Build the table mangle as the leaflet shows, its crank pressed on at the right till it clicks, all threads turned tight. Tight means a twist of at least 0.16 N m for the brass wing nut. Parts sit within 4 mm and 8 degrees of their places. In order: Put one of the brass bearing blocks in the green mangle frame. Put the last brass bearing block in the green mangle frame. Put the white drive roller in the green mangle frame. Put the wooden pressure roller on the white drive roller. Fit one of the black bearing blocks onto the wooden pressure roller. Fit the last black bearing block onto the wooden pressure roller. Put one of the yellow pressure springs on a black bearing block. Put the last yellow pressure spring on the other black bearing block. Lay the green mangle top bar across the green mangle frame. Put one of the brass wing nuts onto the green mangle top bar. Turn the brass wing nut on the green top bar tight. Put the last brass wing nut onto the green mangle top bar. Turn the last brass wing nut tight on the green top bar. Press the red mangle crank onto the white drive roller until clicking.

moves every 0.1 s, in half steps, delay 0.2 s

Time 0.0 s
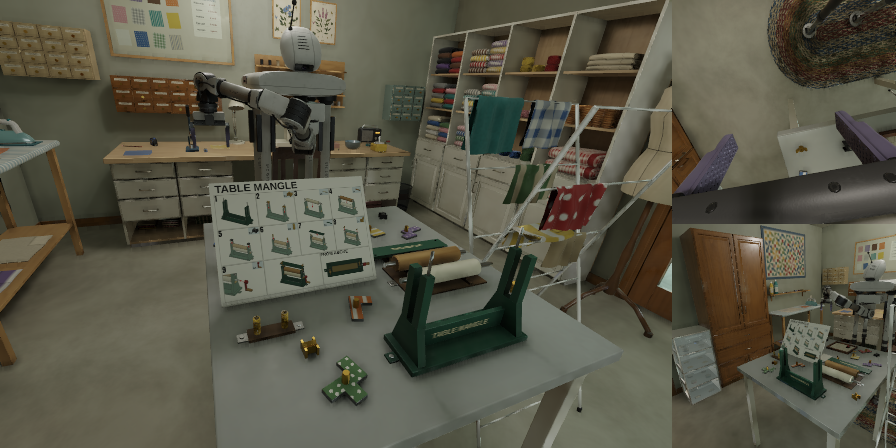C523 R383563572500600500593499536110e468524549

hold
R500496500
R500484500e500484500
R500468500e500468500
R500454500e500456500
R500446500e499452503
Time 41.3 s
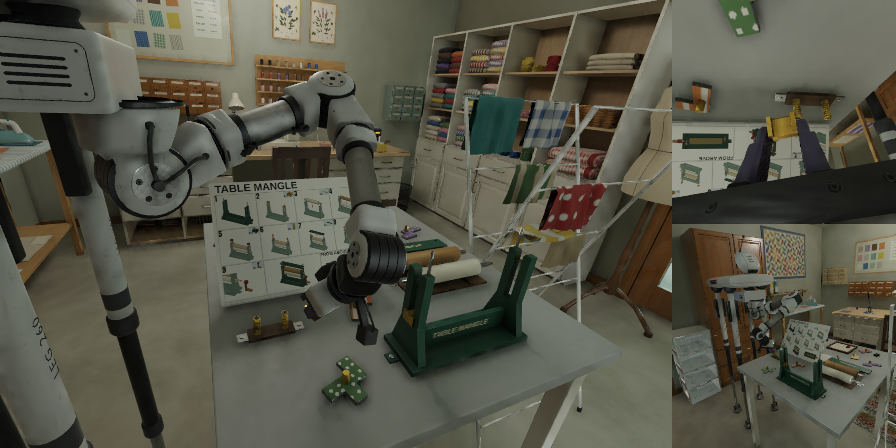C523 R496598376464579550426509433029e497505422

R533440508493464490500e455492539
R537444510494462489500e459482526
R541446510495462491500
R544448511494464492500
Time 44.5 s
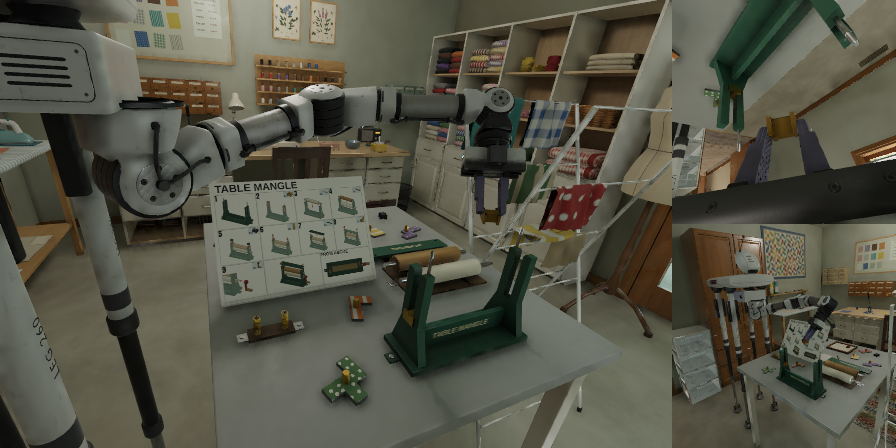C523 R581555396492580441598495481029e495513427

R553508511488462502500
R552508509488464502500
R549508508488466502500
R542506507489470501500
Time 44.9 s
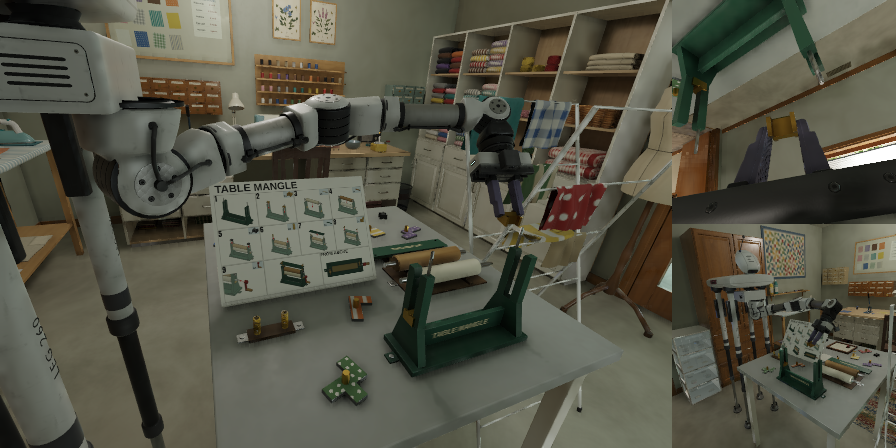C523 R593556399510574434599497511029e498518425

R533506508491474500500
R526504507493480499500
R521502505495486498500
hold
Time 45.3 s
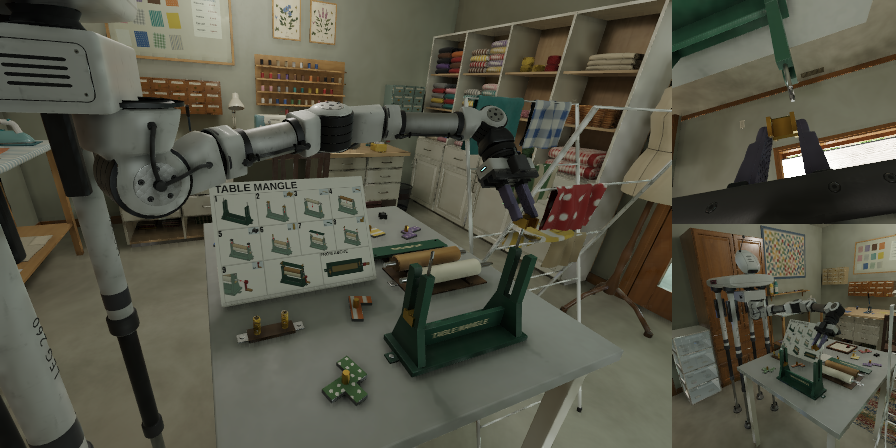C523 R600558400521570432596500530029e499520425

hold
hold
hold
R504516500499498503500
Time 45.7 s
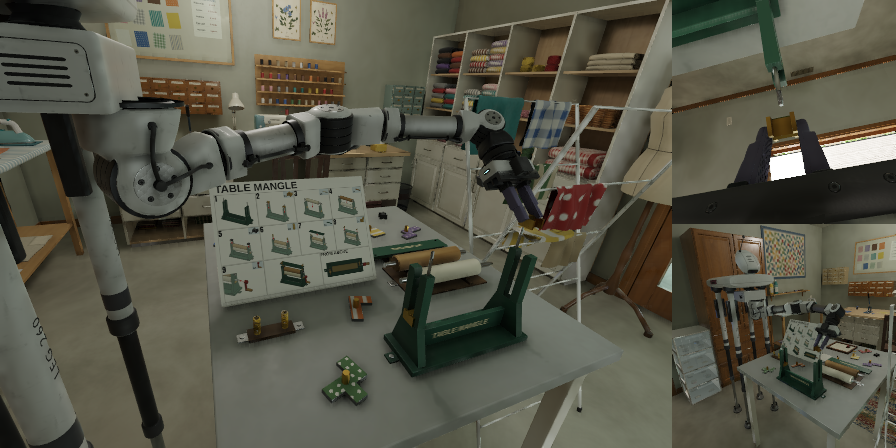C523 R603558400526568432594500535029e499521425

R509534500499496503500
R506548499
R502548499500498500500
R500542500
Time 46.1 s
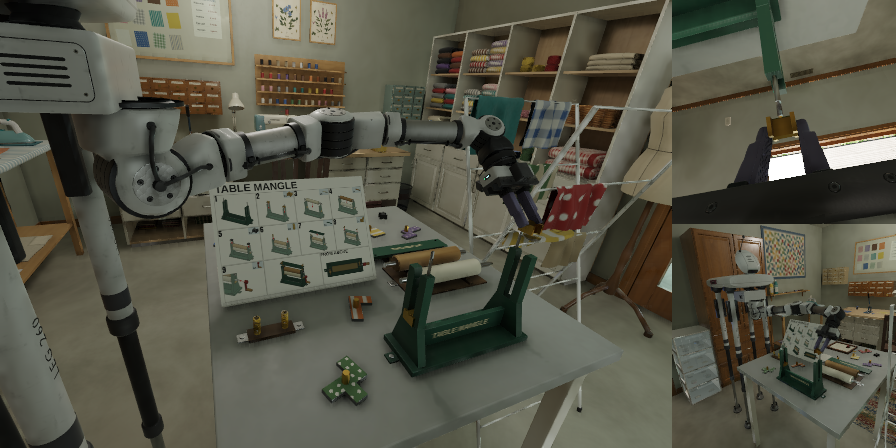C523 R604562400526568432593501537029e500523425

R499536503
R501528502
R500522500
R499520498
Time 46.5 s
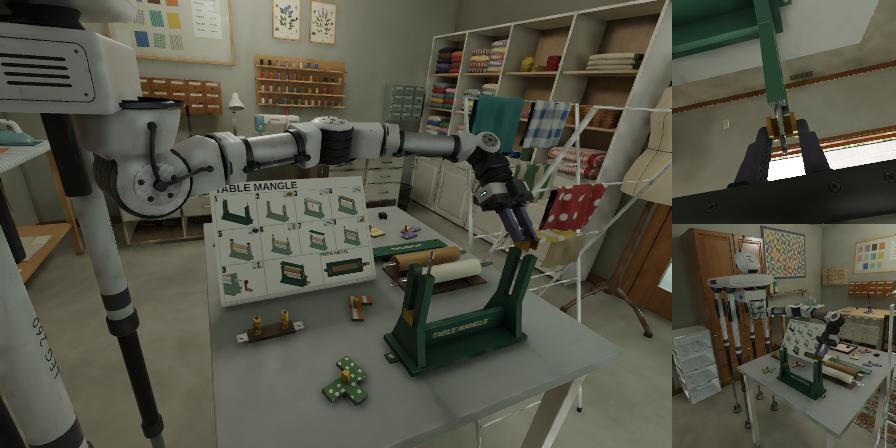C523 R604571400527568432593501537029e499528426

R500520500
R500526500
R500536500
R500548500
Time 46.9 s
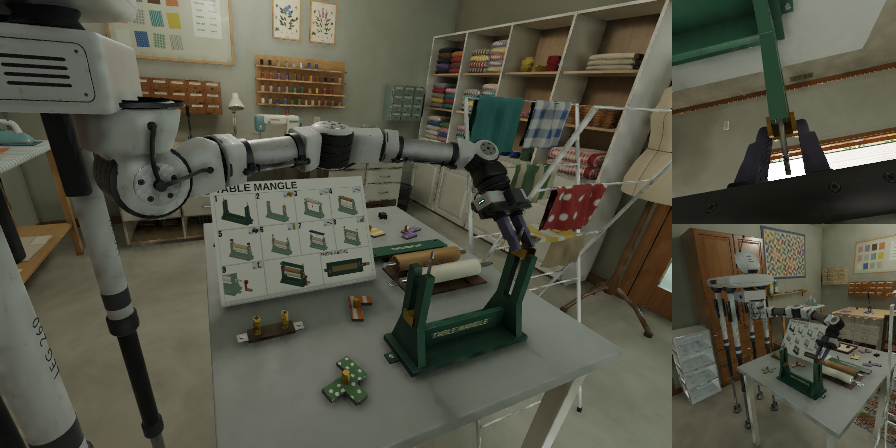C523 R604575400527568432593501537029e499530426

R500558500
R500562500
R500566500
R501560502
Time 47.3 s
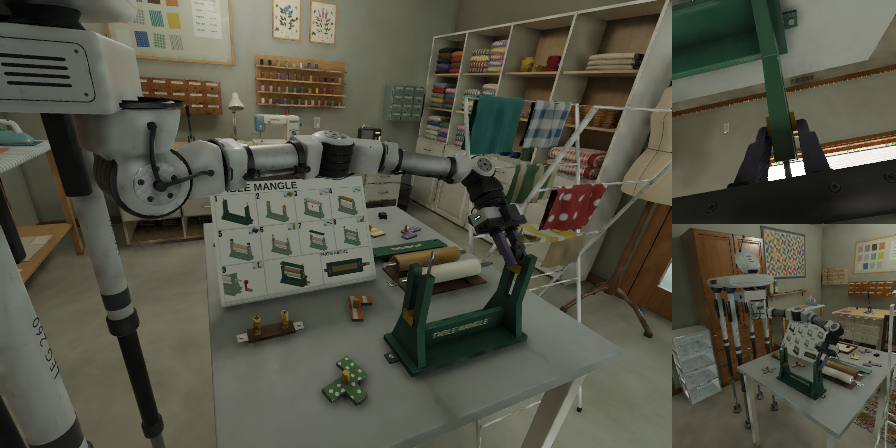C523 R604586400526568432593501537029e500535426

R500552500
R500538500
R500526500
R500518500
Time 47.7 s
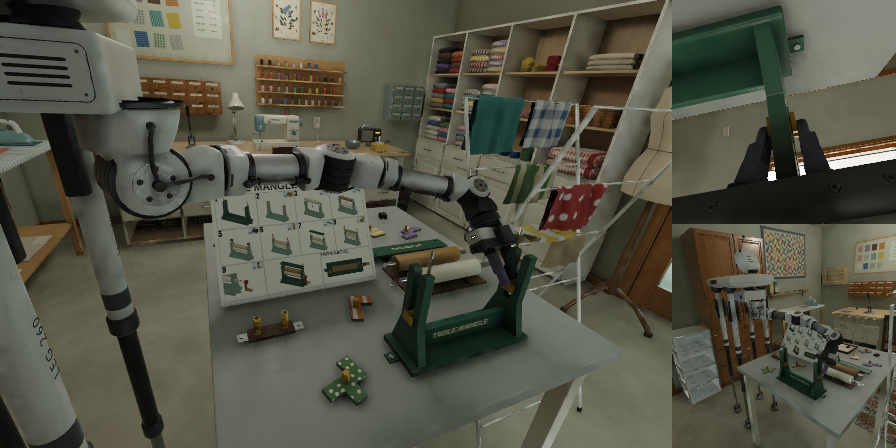C523 R604598400526568432593501537029e501542424

R500512500
hold
hold
R500502500500500500539
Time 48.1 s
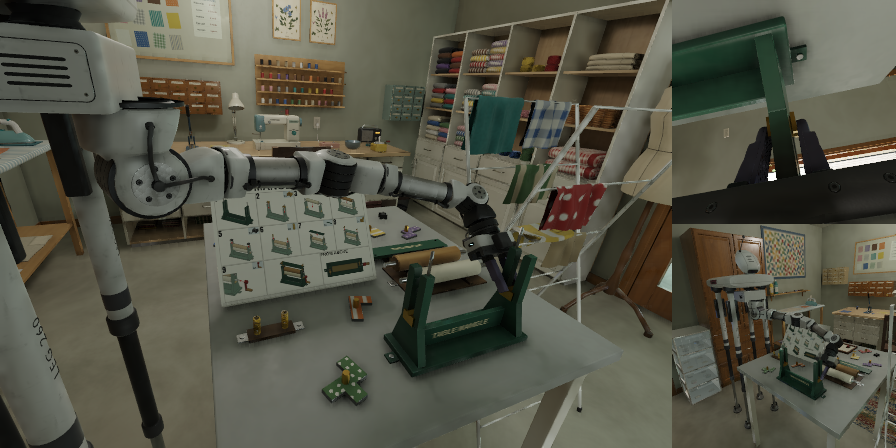C523 R604601400527568432593501537029e501544423

hold
hold
hold
hold
hold
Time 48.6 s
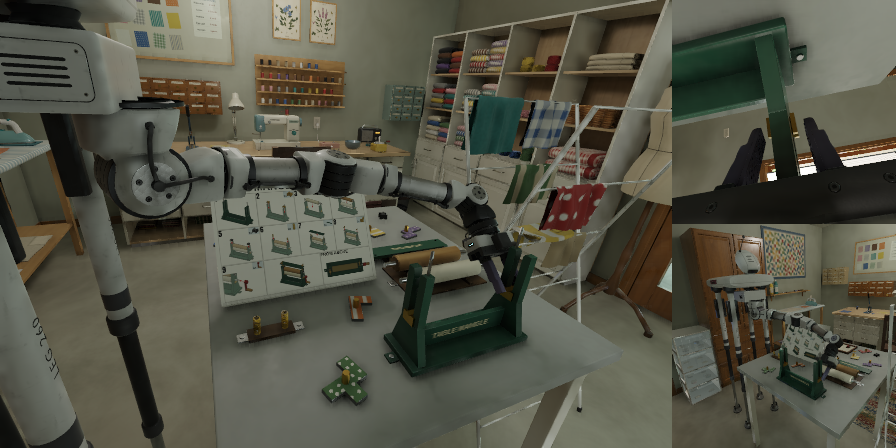C523 R604601400527568432593501537052e501544423

R499498503
R496486509
R493472517
R491460525
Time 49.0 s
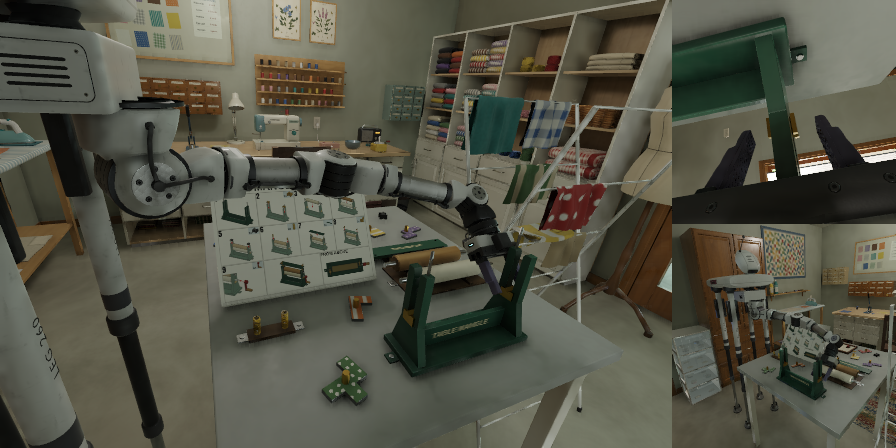C523 R604601401527568432593501537068e501544423

R488452529
R484444535
R484440538502502499500
R487456532507510496500
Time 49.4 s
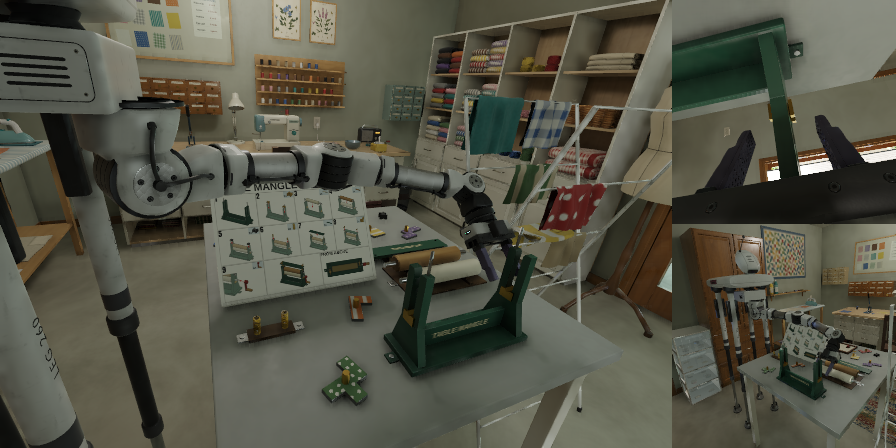C523 R602594405527568432593501537068e499540426

R490474521514520493500
R492490515518528491500
R490494516520530490500
R489498517520530490500
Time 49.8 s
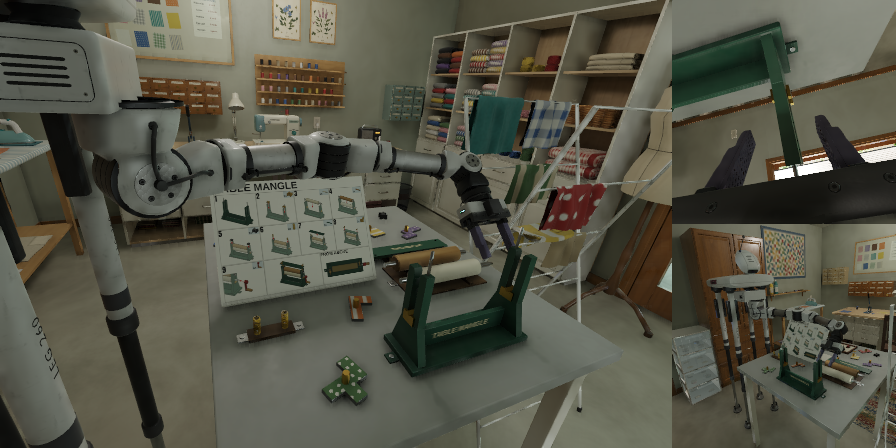C523 R599584412523572435596495528068e500534426

R488502520520530490500
R489508522520530490500
R489510522520532492500
R488512520520532492500
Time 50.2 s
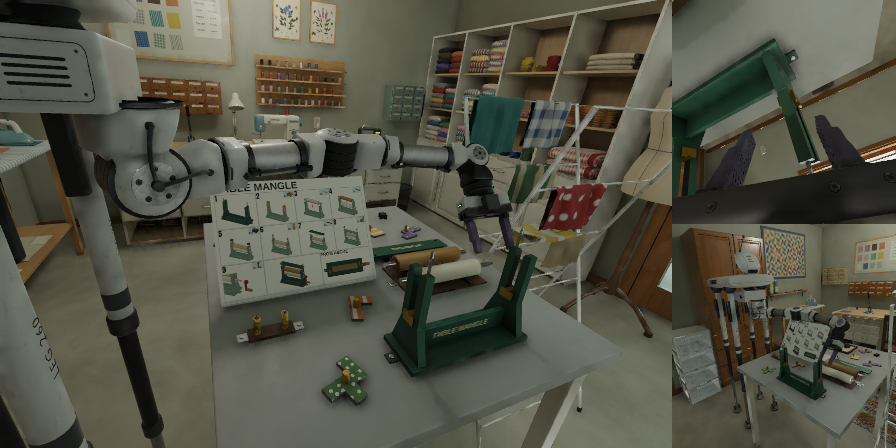C523 R597584415516578440599487509068e502533423

R488514520520530492500
R488516524519530493500
R488518524519532493500
R490520523519532493500
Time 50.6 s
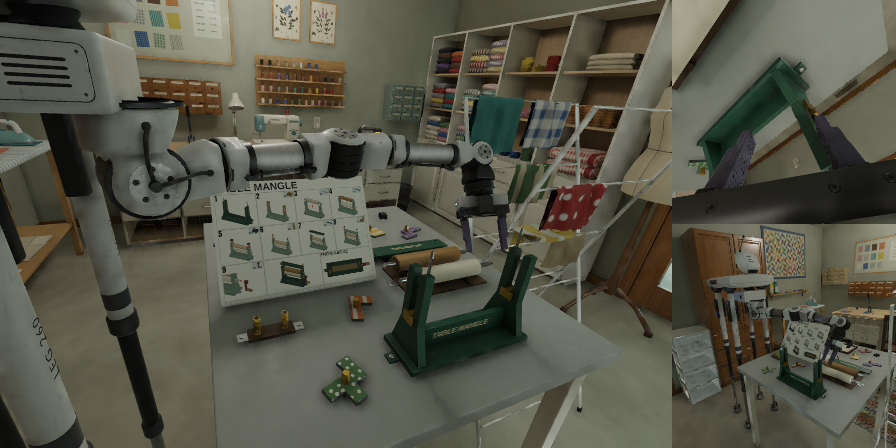C523 R595587420508586450596480481068e506532418

R487520527519532493500
R487518527519532493500
R489520526519532493500
R490520528519532493500
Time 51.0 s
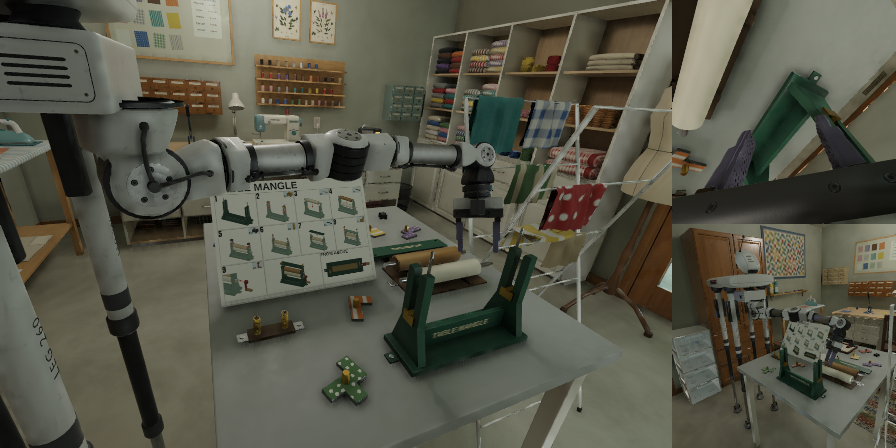C523 R593590425503591459589479460068e507533416

R488520529517532493500
R488518529518532495500
R488518529518532495500
R488518529520532494500
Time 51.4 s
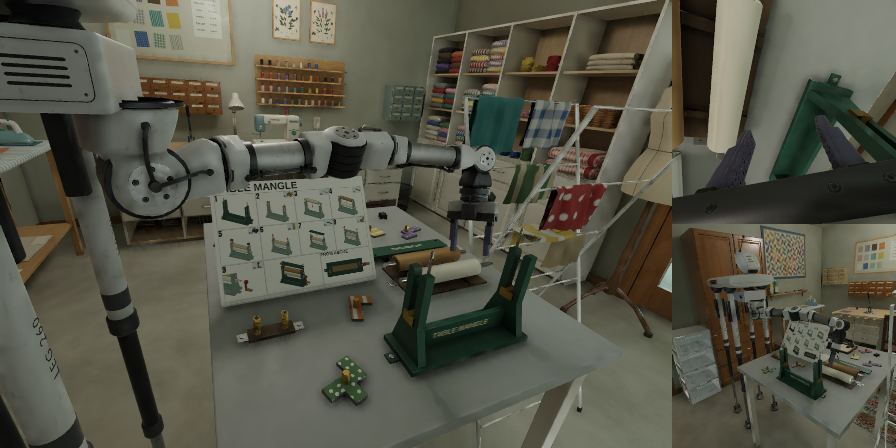C523 R590594431499596471576482438068e505532419

R487518532520532494500e484482522
R489518531518532495500e483482515
R491518530517530493500
R493518526515526494500
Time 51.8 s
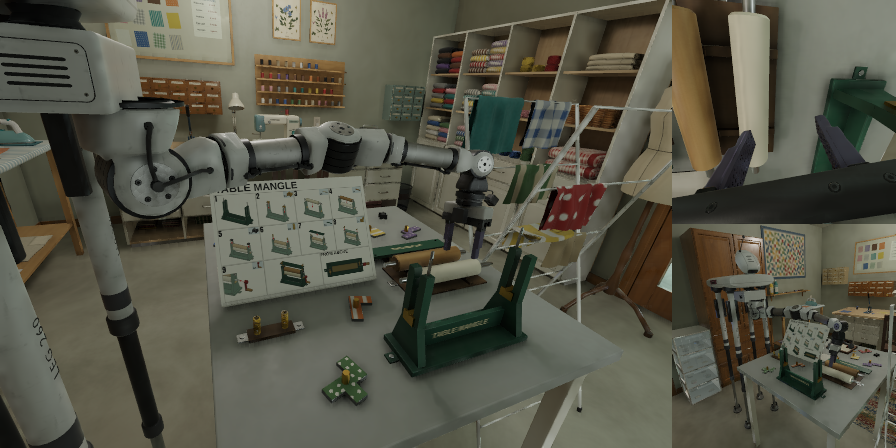C523 R587598437497599485559489420068e502529422

R492514524513522495500
R493512517512518496500
R496510513508514498500
R497506508
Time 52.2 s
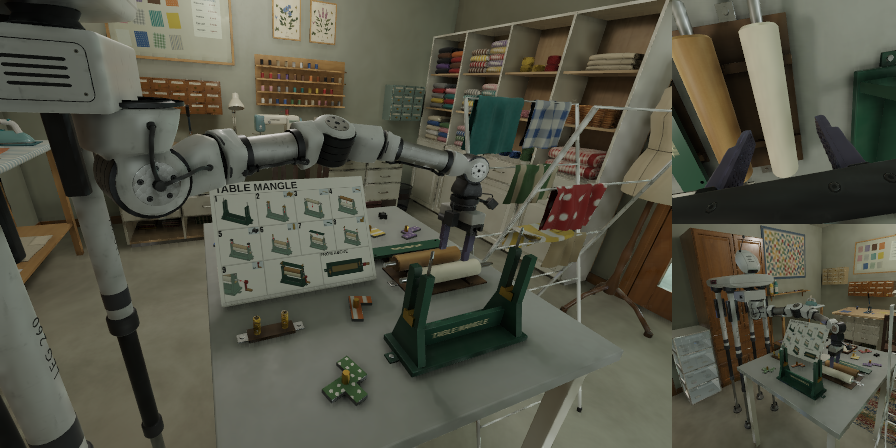C523 R585602443499600497540498408068e498527427

R499502503502502499500
R500500500
hold
R500504500
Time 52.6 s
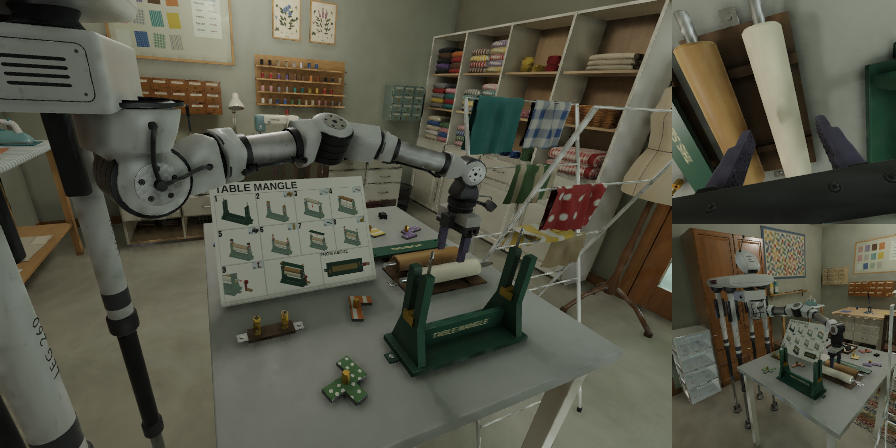C523 R585603444500600500536500407068e498526427

R501522502
R502542504500498500500
R504554503
R501556502
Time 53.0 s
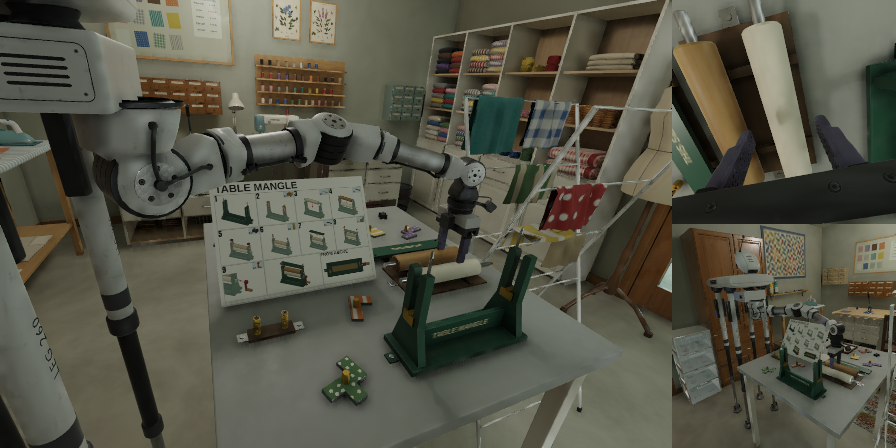C523 R585605445500600500536500407068e498529427

R500550500
R500544500
R500534500
R500526500
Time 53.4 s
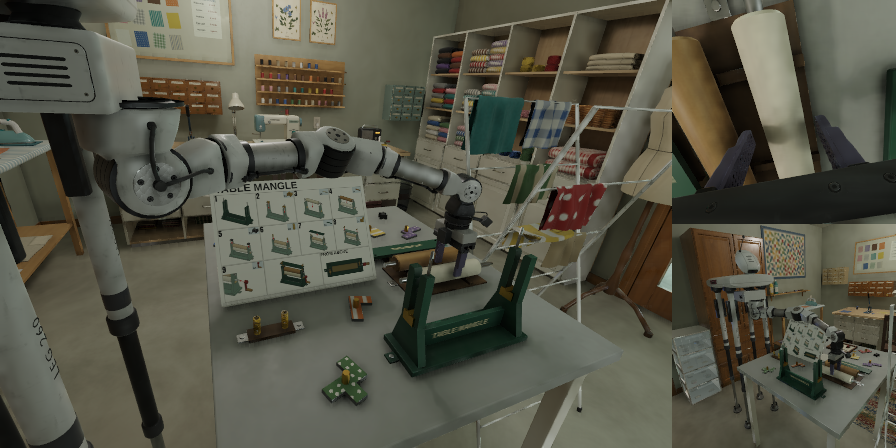C523 R585615445500600500536500407068e500534426

R500514500
hold
hold
hold
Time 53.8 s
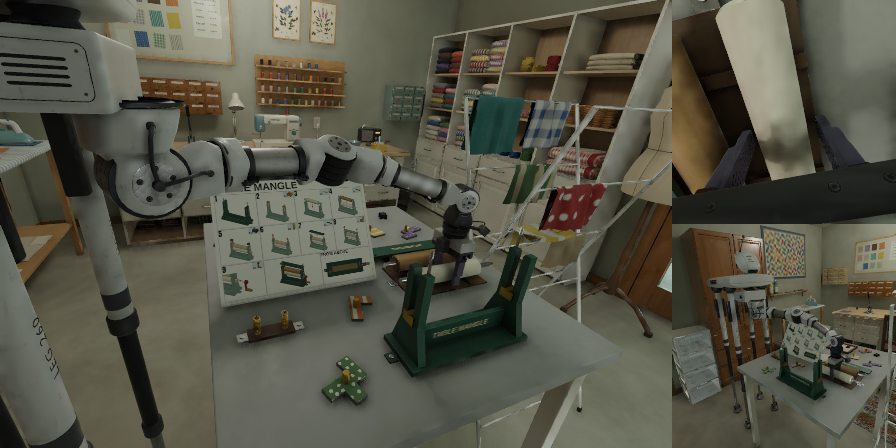C523 R585621445500600500536500407068e500538425

R500500500500500500460
R500500500500500500460
R500500500500500500460
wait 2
R500500500500500500460
R500500500500500500490
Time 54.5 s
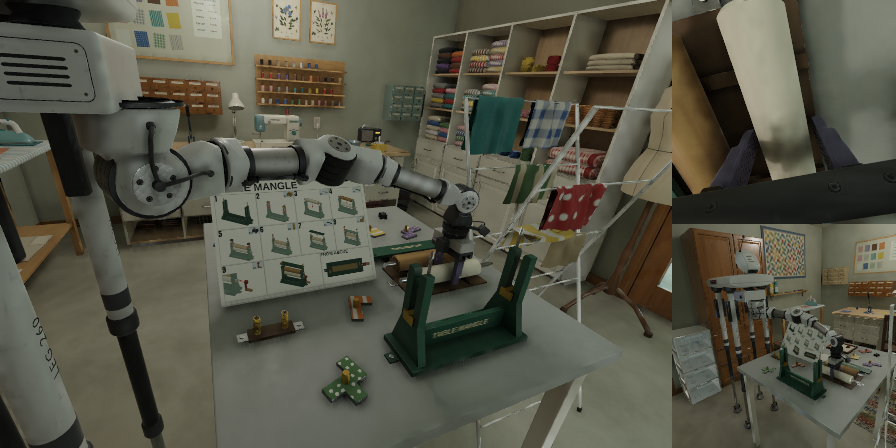C523 R585621445500600500536500407054e500538425

R500500500500500500490
R500496500500500500490
R500478500
R500454500
R500422491498500501500
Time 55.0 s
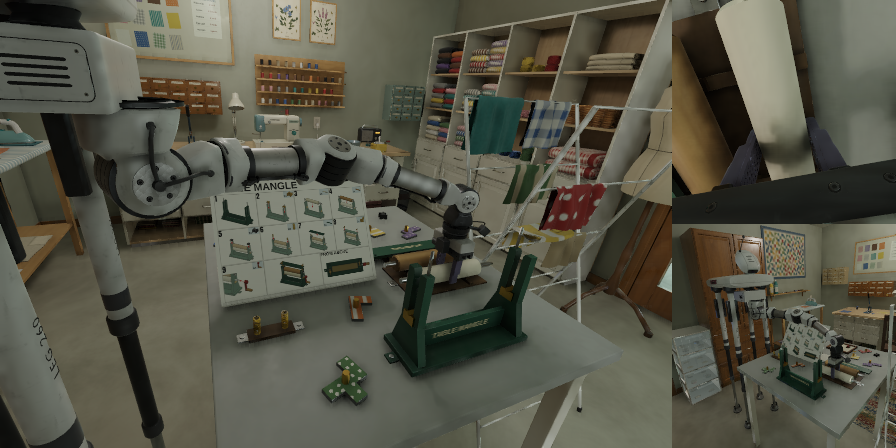C523 R585620445500600500536500407048e500537425

R498400479496498502500
R496392462
R494396449497498499500
R489402436499496498500
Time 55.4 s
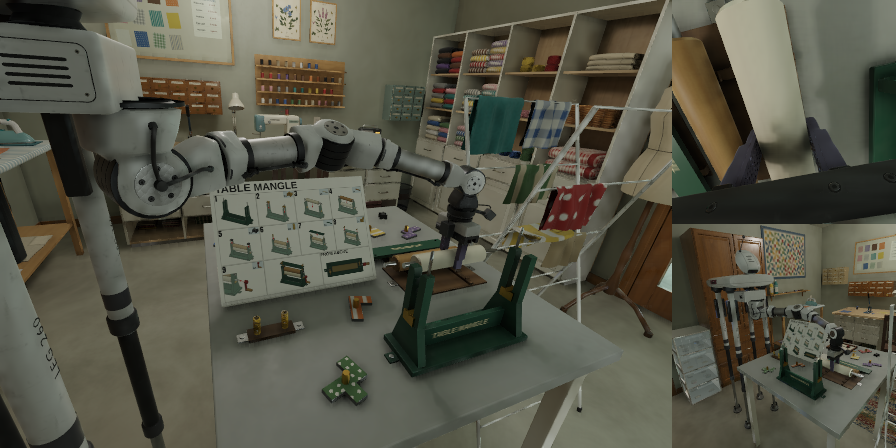C523 R585603441499600499537499407048e498526427

R485408431499496498500
R484410425499496498500
R479414425500496500500
R475416423502496499500
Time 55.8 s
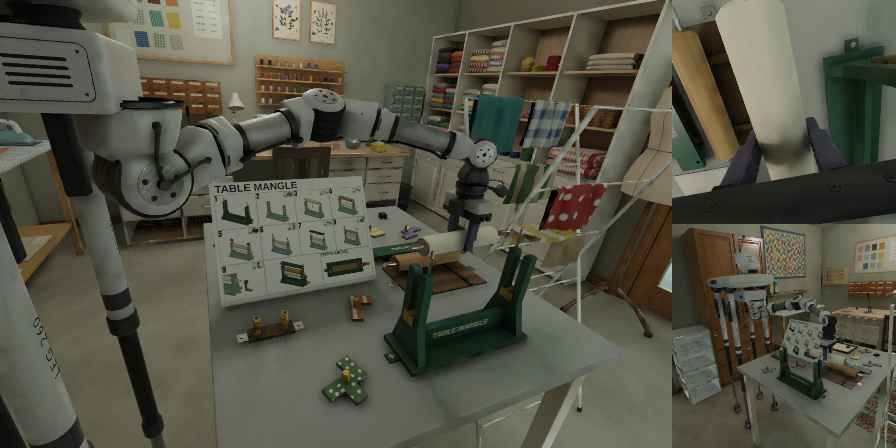C523 R582585427501600498540498408048e492512429

R473418422e476464506
R473420422502498499500e478490514
R471426423e488508515
R474438419500502500500e496502505
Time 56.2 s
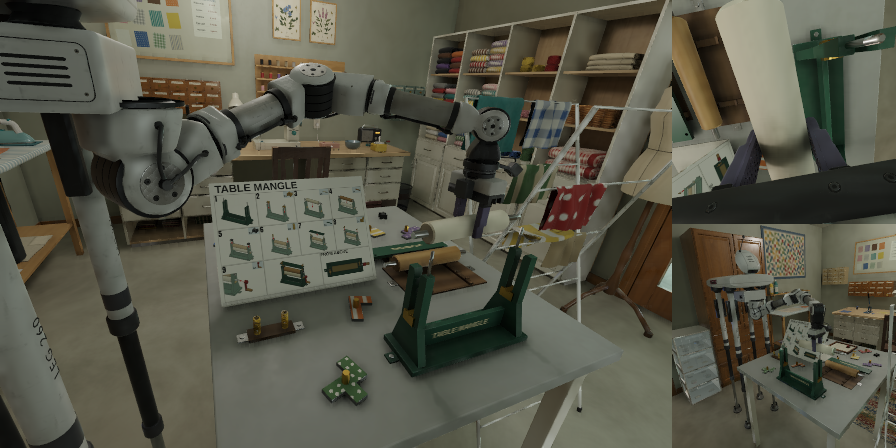C523 R578571413502600500542499409048e489503429

R477452417500506500500e505494493
R490476424501508502500
R502498438499508503500
R507512458499508503500
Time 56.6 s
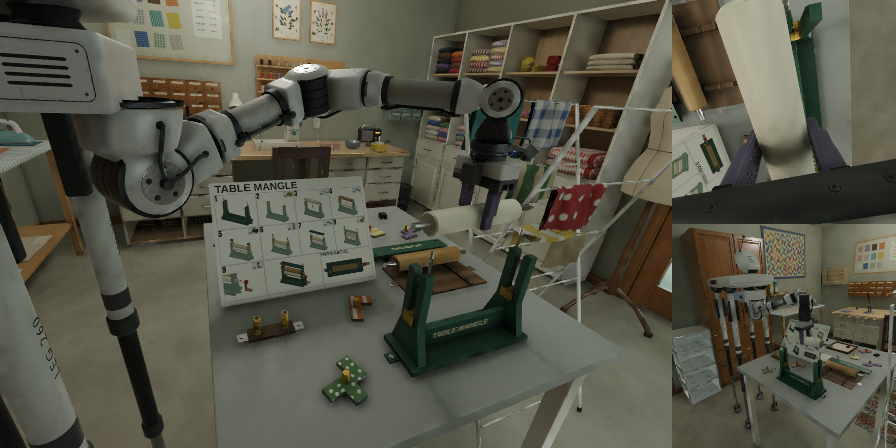C523 R573560395502600501539500408048e488503429

R508514476499506503500
R503504489
R502498495
hold
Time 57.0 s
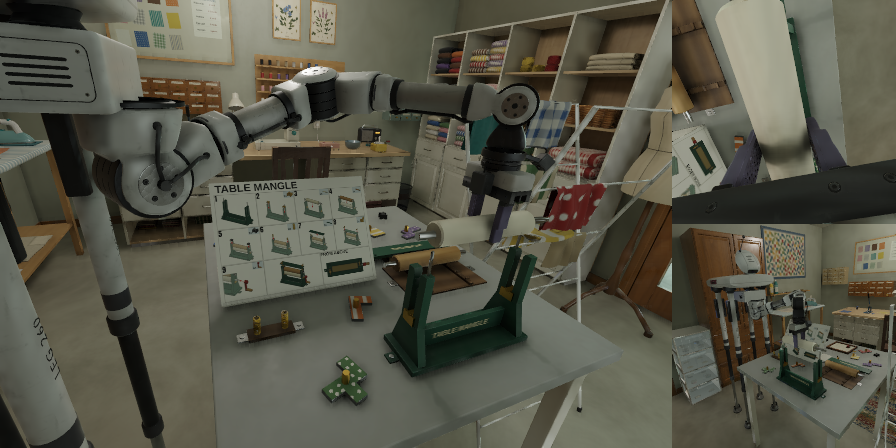C523 R574563389500600500536500407048e492504427

hold
R501512502500498500500
R503530501
R503548501
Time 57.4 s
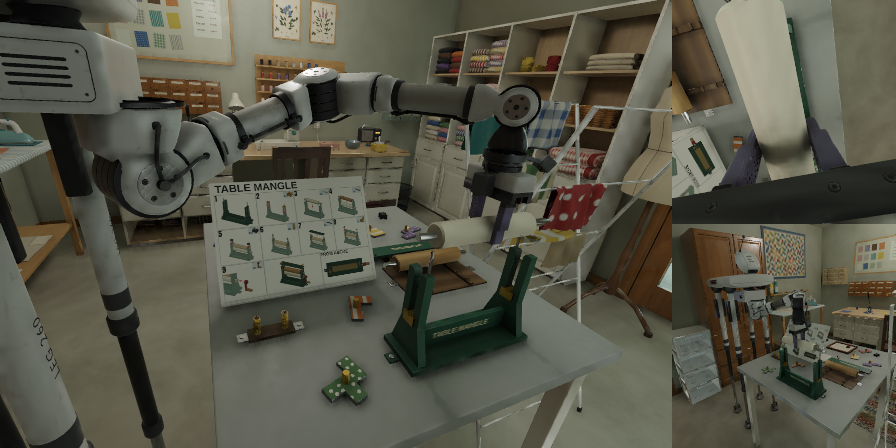C523 R574564389500600500536500407048e492505426

R502554499
R500550500
R500542500
R498534501
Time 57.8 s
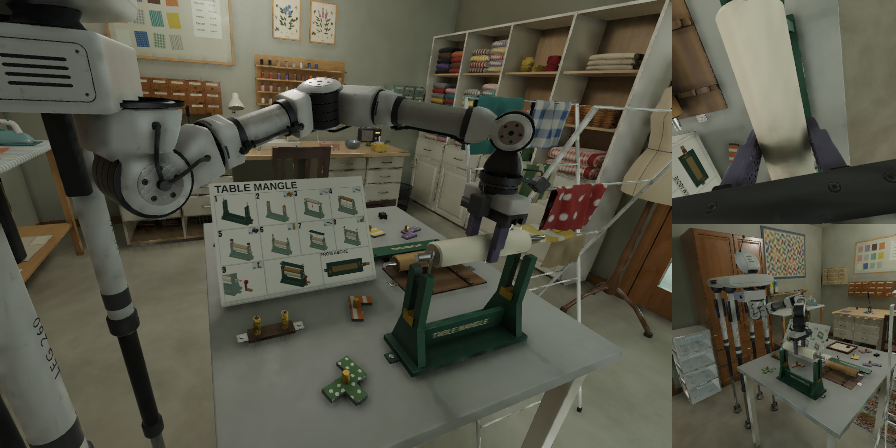C523 R575575389500600500536500407048e493509427

R497532499
R498536501
R498546501
R500552500
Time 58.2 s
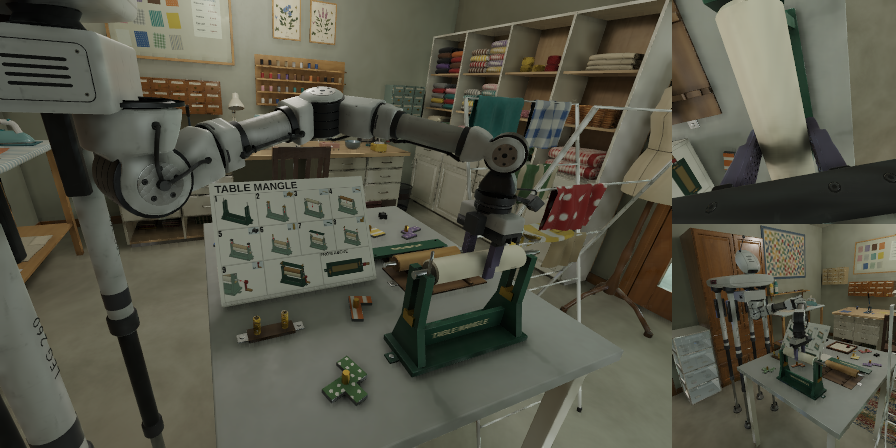C523 R575583389500600500536500407048e494513428

R500550500
R500542500
R499532498
R500524500
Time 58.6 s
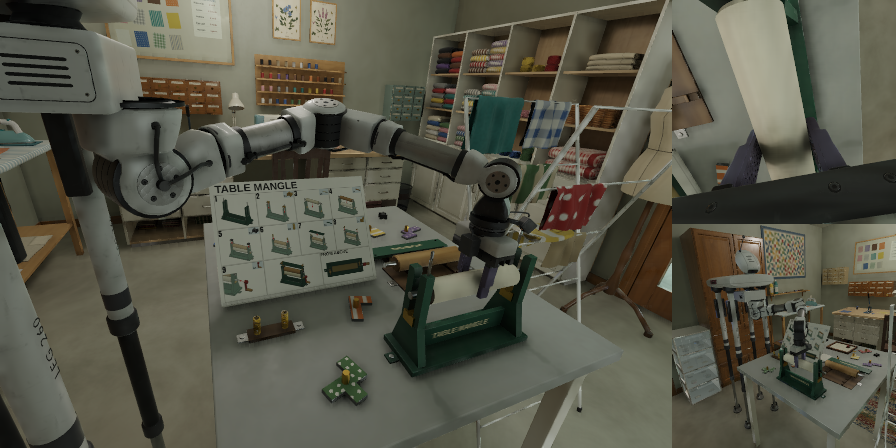C523 R575595389500600500536500407048e495519428

R498518501
R500512500
R499510498
R499506498
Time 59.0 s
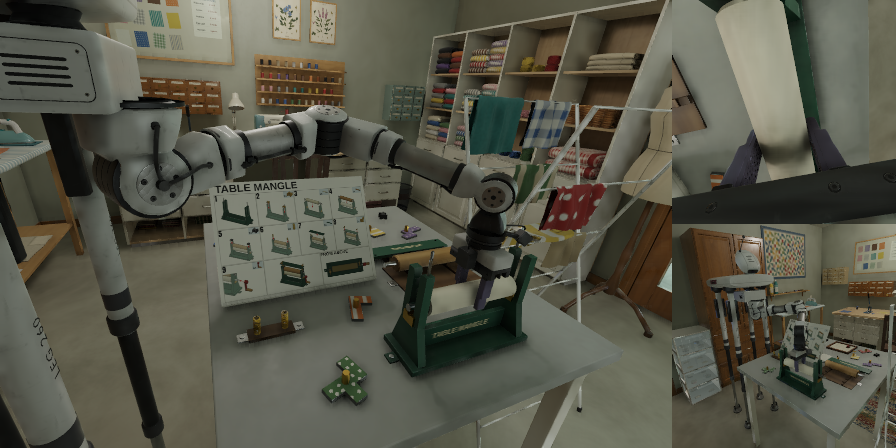C523 R575601389500600500536500407048e496522429

R498502501
hold
hold
R500498500
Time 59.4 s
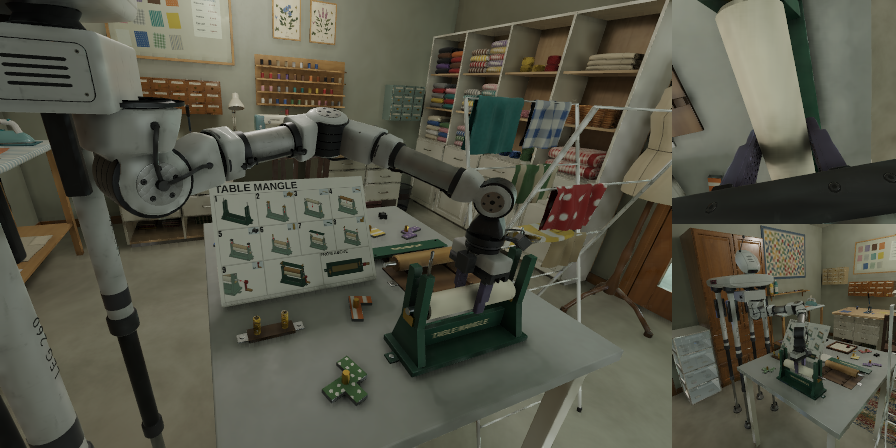C523 R575603389500600500536500407048e496523428

hold
R500502500502500499520
hold
hold
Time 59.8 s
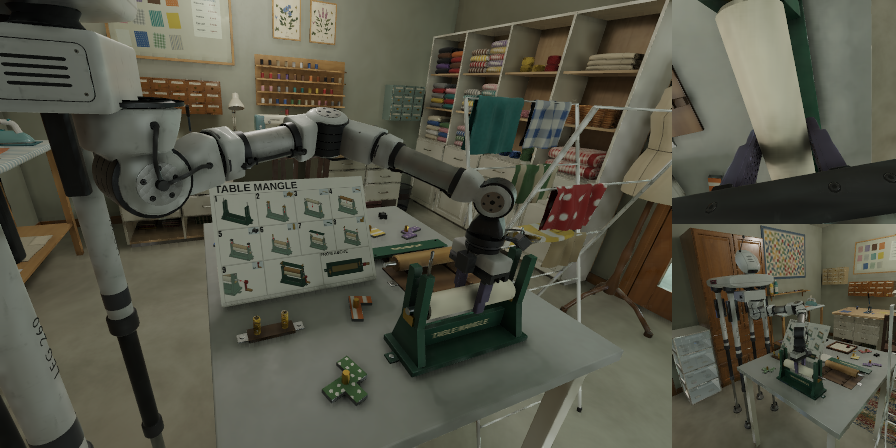C523 R575603389500600500536500407048e496523428

hold
hold
hold
R500492500
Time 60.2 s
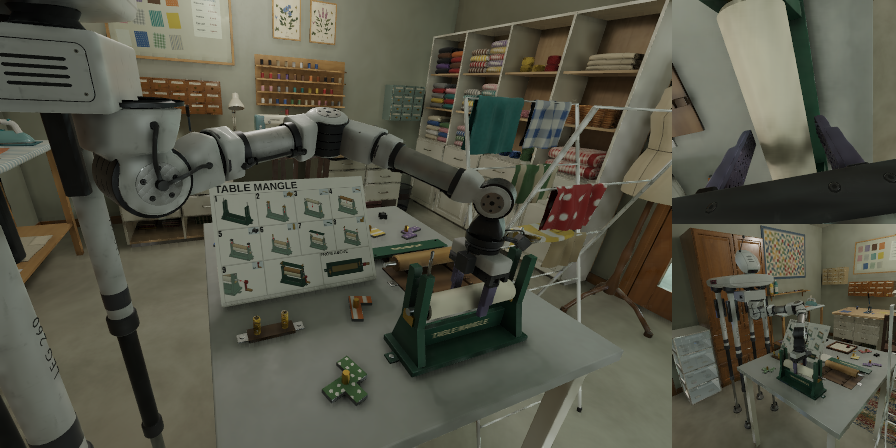C523 R575603389500600501536501407068e496523428

R500476500
R500456500
R499440498
R498436514
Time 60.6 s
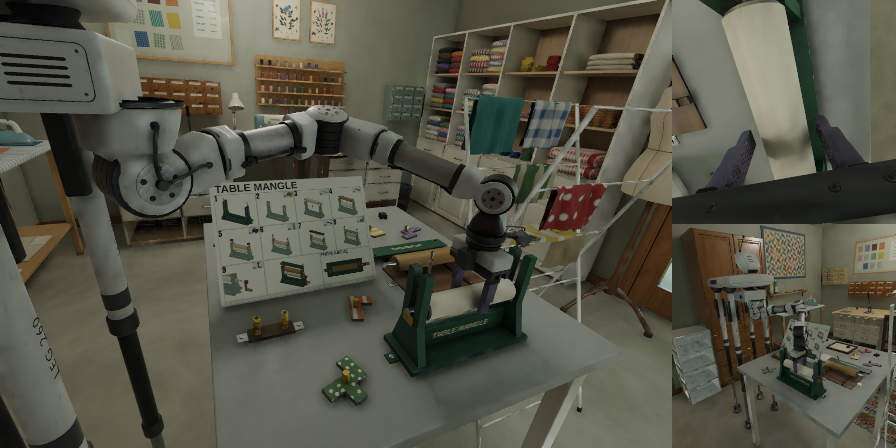C523 R575600389500600501536501407068e496522428

R498444544
R499462577
R502488598498500501500
R503510609
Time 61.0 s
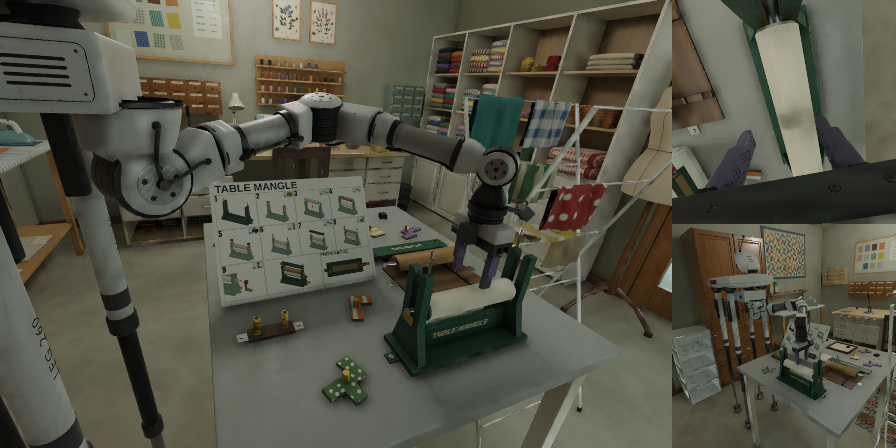C523 R575588395500600501536501407068e493516430

R503522609
R504526608
R504528608
R506530607
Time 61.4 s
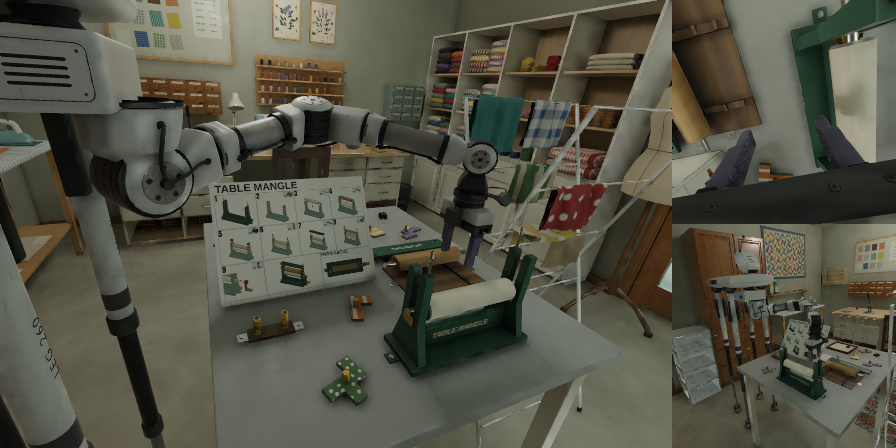C523 R575590416500600500536500407068e488518435

R506530607
R504530606
R503530605500500500500
R503530597
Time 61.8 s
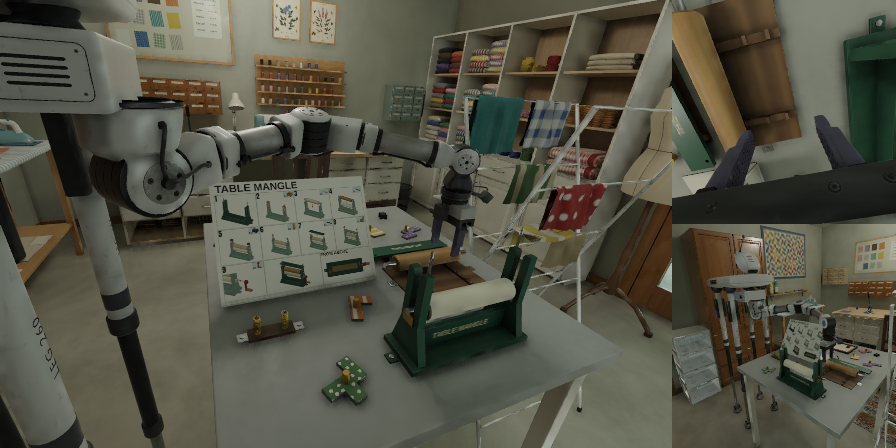C523 R576596439500600500536500407068e487524437

R503526584
R503522566
R503514553
R501510533
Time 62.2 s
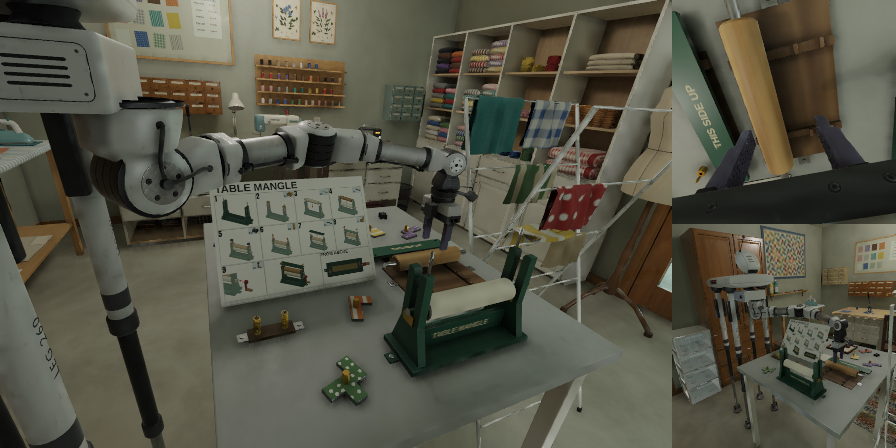C523 R577602460500600500536500407068e491532434

R499504516
hold
hold
hold
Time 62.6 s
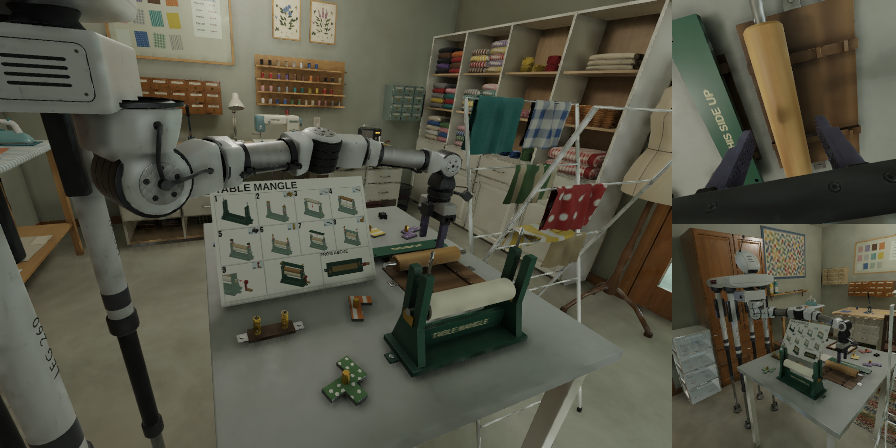C523 R577603464500600500536500407068e493534433

R503522501
R505544502
R504558500
R503554501
R500550500
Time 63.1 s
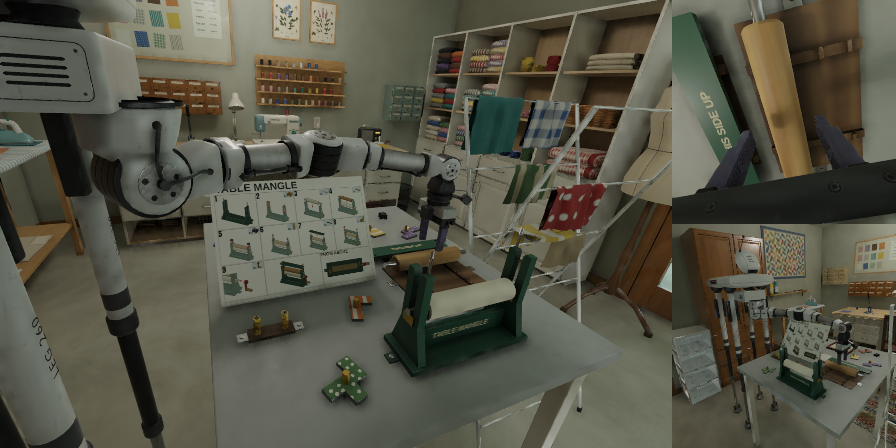C523 R578608464500600500536500407068e495538431

R500544500
R500534500
R502526499
R500514500
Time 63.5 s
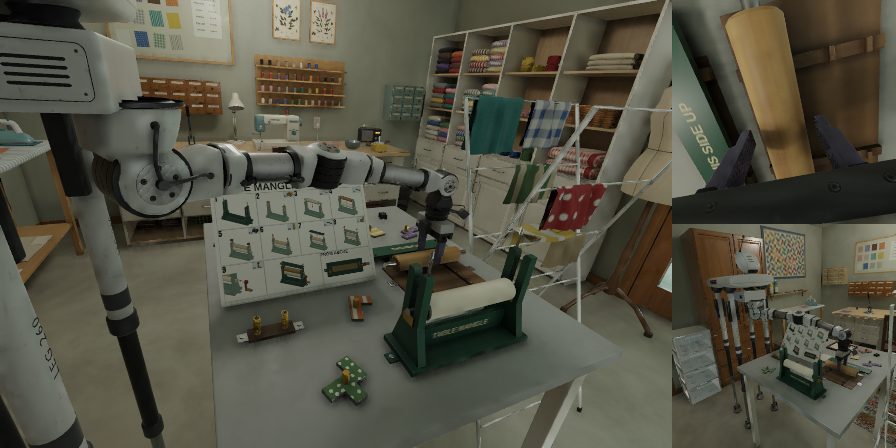C523 R578617464500600500536500407068e496543429

hold
hold
hold
R500500500500500500460
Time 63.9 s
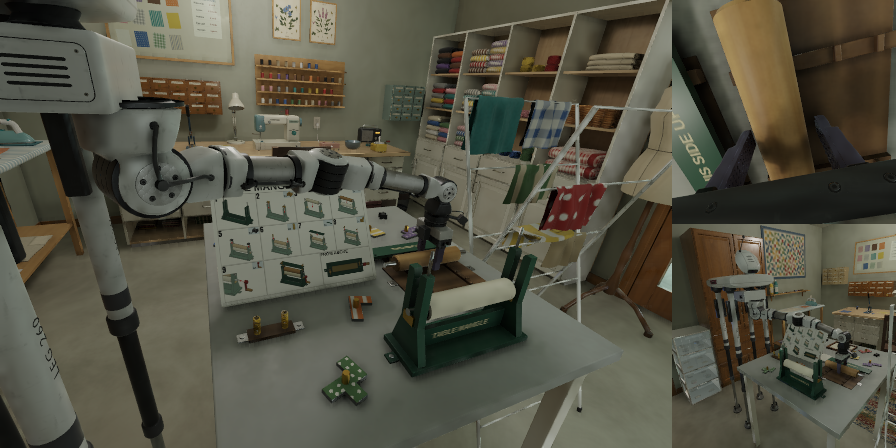C523 R578621464500600500536500407068e497545428

R500500500500500500460
R500500500500500500460
hold
R500500500500500500460
R500500500500500500460
R500496500500500500490
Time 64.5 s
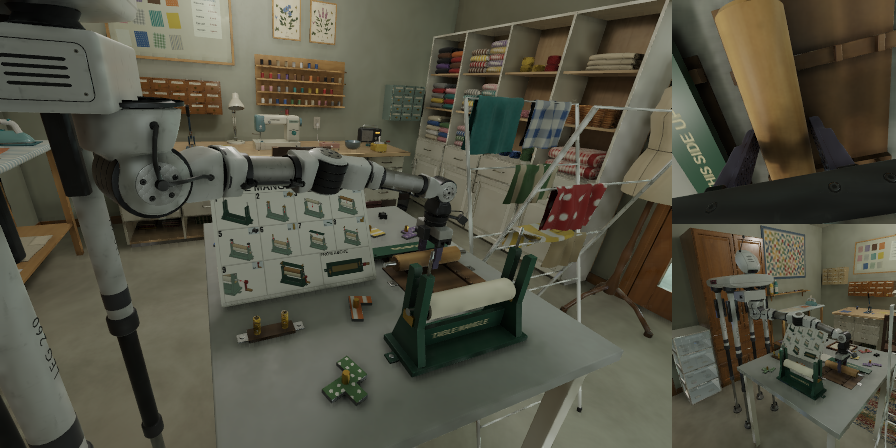C523 R578621464500600500536500407050e497545428

R500478500500500500490
R501454497500500500490
R502424486499500498500
R499404467
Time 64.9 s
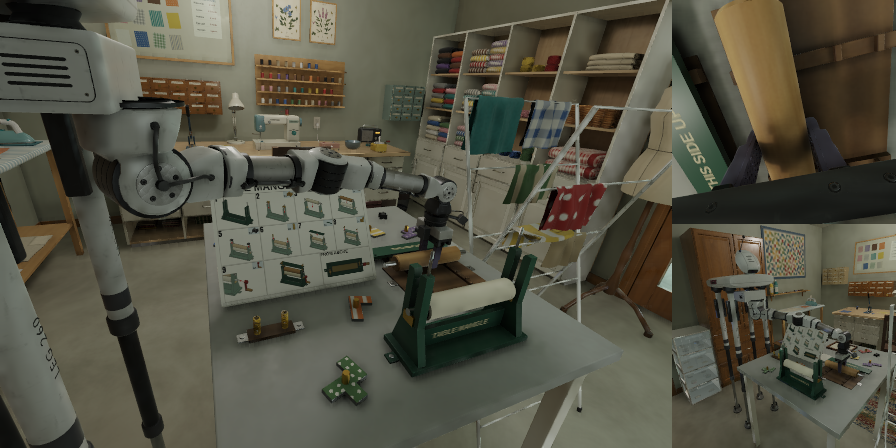C523 R578619464500600500536500407048e496542430

R497402447499498498500
R496408432499498498500
R495416421
R495418417499500498500
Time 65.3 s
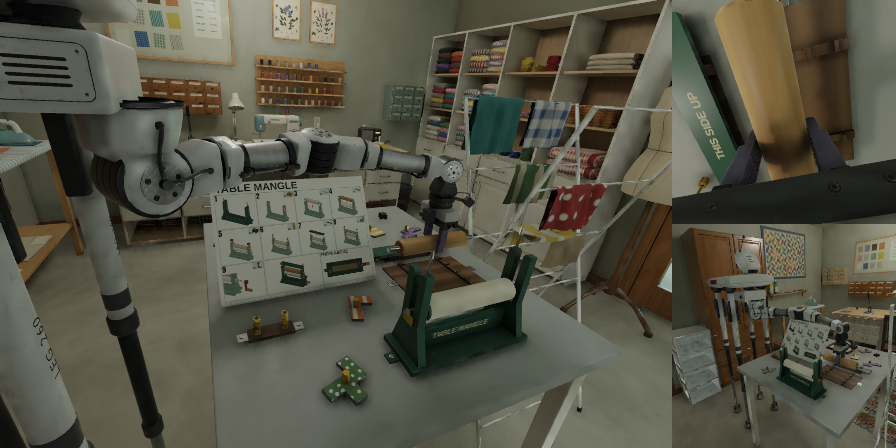C523 R578602456501600500537500407048e489530436

R492424412
R490426411
R490428408
R491428410
